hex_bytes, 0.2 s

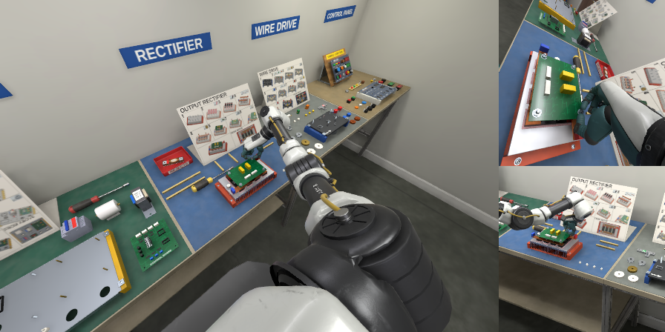R 7 616 598, -8 100 -2, -98 -8 -20, 2, tips 17 33 106, 19 57 108, 6 44 74, -10 40 66, -21 39 59. Base. Head -40 48. Camera 699, 0 74 67, 100 0 0

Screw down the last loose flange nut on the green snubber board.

7F37F980C7FE7D99FEFFF8028197EE8037DE7ED8017FE7D68008007E68048027DF800800800800800
